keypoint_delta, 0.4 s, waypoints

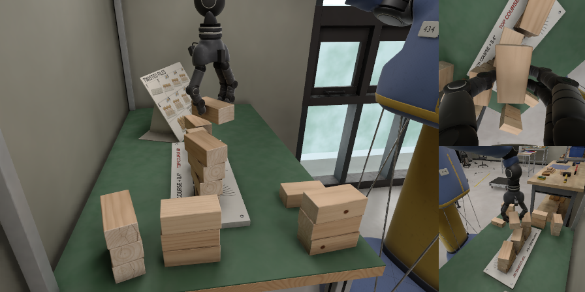R -21 232 765, 1 100 0, 74 -1 67, 55, tips 0 -39 176, 15 38 178, -15 39 178. Base. Camera 486, 0 43 90, 100 0 0

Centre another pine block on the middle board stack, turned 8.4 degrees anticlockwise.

R467501514504500518492501486t500514497i500488498m500490498
